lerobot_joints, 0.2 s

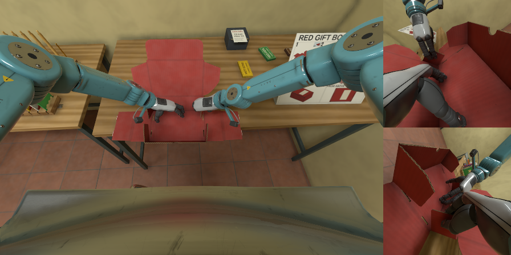R joints 90 17 -139 85 -23 -11 83, 501 -51 61, 46 -1 -89, 4 100 1, 0, tips 13 41 123, 21 53 125, 5 52 124. L joints 85 16 -144 66 17 18 68, 485 95 15, 1 -3 -100, -26 97 -3, 96, tips 15 10 122, 21 -106 124, 4 -106 126. Torso joints 377. Base. Head -1 62. Camera 104 -1 634, 47 0 -88, -1 -100 0
{"right_j1.pos": 90.0, "right_j2.pos": 17.3, "right_j3.pos": -138.6, "right_j4.pos": 85.5, "right_j5.pos": -23.3, "right_j6.pos": -10.6, "right_j7.pos": 82.6, "right_grip.pos": 0, "right_thumb_x.pos": 12.7, "right_thumb_y.pos": 41.0, "right_thumb_z.pos": 122.9, "right_index_x.pos": 21.3, "right_index_y.pos": 52.9, "right_index_z.pos": 125.4, "right_middle_x.pos": 5.0, "right_middle_y.pos": 52.0, "right_middle_z.pos": 124.3, "left_j1.pos": 85.2, "left_j2.pos": 15.7, "left_j3.pos": -143.8, "left_j4.pos": 66.2, "left_j5.pos": 16.9, "left_j6.pos": 18.2, "left_j7.pos": 68.0, "left_grip.pos": 100, "left_thumb_x.pos": 15.4, "left_thumb_y.pos": 9.9, "left_thumb_z.pos": 122.0, "left_index_x.pos": 21.1, "left_index_y.pos": -105.7, "left_index_z.pos": 124.1, "left_middle_x.pos": 3.8, "left_middle_y.pos": -106.4, "left_middle_z.pos": 125.7, "t1.pos": 376.9, "forward.pos": 0.0, "left.pos": 0.0, "turn_left.pos": 0.0, "pan.pos": -0.6, "tilt.pos": 62.3}

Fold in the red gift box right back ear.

{"right_j1.pos": 88.9, "right_j2.pos": 16.6, "right_j3.pos": -139.3, "right_j4.pos": 84.3, "right_j5.pos": -22.3, "right_j6.pos": -11.1, "right_j7.pos": 83.1, "right_grip.pos": 0, "right_thumb_x.pos": 19.4, "right_thumb_y.pos": 68.4, "right_thumb_z.pos": 109.3, "right_index_x.pos": 19.2, "right_index_y.pos": 33.6, "right_index_z.pos": 115.2, "right_middle_x.pos": 5.0, "right_middle_y.pos": 41.8, "right_middle_z.pos": 119.3, "left_j1.pos": 83.8, "left_j2.pos": 13.7, "left_j3.pos": -145.8, "left_j4.pos": 63.1, "left_j5.pos": 17.4, "left_j6.pos": 18.4, "left_j7.pos": 70.1, "left_grip.pos": 90, "left_thumb_x.pos": 19.6, "left_thumb_y.pos": 8.3, "left_thumb_z.pos": 122.3, "left_index_x.pos": 21.1, "left_index_y.pos": -105.9, "left_index_z.pos": 124.1, "left_middle_x.pos": -0.2, "left_middle_y.pos": -101.4, "left_middle_z.pos": 126.7, "t1.pos": 375.5, "forward.pos": 0.0, "left.pos": 0.0, "turn_left.pos": 0.0, "pan.pos": -0.5, "tilt.pos": 62.2}
